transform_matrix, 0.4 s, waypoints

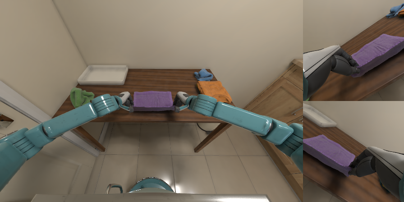R 517 -138 896, 17 21 -96, 99 0 17, 0, tips 11 38 125, 22 48 125, 6 53 126. L 518 117 896, 17 -21 -96, -99 0 -17, 0, tips 16 -37 126, 22 -53 126, 6 -48 125. Base. Head 0 49. Camera 149 0 1353, 66 0 -75, 0 -100 0
right matrix: -0.035 0.985 0.166 0.517 0.978 -0.001 0.211 -0.138 0.208 0.170 -0.963 0.896; gripper: 0.000; thumb: 0.011 0.038 0.125; index: 0.022 0.048 0.125; middle: 0.006 0.053 0.126
left matrix: -0.038 -0.985 0.167 0.518 -0.978 0.003 -0.209 0.117 0.206 -0.171 -0.963 0.896; gripper: 0.000; thumb: 0.016 -0.037 0.126; index: 0.022 -0.053 0.126; middle: 0.006 -0.048 0.125
base: 0.000 0.000 0.000
head: -0.001 0.849

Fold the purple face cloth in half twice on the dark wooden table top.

right matrix: -0.034 0.986 0.163 0.517 0.977 -0.002 0.214 -0.137 0.211 0.166 -0.963 0.896; thumb: 0.020 0.080 0.103; index: 0.018 0.023 0.110; middle: 0.005 0.038 0.118
left matrix: -0.038 -0.985 0.166 0.518 -0.978 0.003 -0.209 0.117 0.206 -0.170 -0.964 0.895; thumb: 0.021 -0.080 0.102; index: 0.018 -0.023 0.110; middle: 0.005 -0.036 0.118
base: 0.050 0.000 0.000
head: 0.001 0.850
